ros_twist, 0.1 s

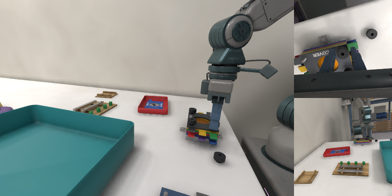R 338 128 64, 0 0 -100, 19 98 0, 33. Base. Camera 416 521 231, 28 -92 -28, -96 -29 2

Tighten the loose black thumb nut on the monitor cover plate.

twist: {linear: {x: 0.000, y: 0.000, z: 0.000}, angular: {x: 0.00, y: 0.01, z: 0.05}}
gripper: {position: 0.016}
cmd_vel: {linear: {x: 0.000, y: 0.000}, angular: {z: 0.00}}
